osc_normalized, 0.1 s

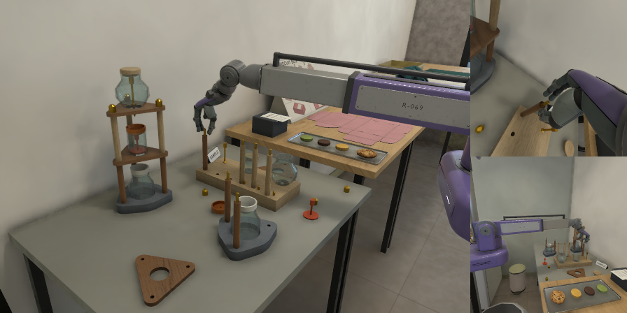R 855 -91 191, 0 0 -100, 94 -35 0, 27, tips 15 27 122, 23 69 123, 6 68 123, -9 31 78, -18 33 70. Base. Camera 355 941 587, 32 -86 -40, -93 -36 2

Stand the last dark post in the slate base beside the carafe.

[0.000, 0.000, -0.035, 0.000, 0.000, 0.000, 0.42, 0.000, 0.000, 0.000, 0.000, 0.000, 0.000, 0.000, 0.000, 0.000, 0.000, 0.000, 0.000, 0.000, 0.000, 0.000, 0.000, 0.000, 0.000]
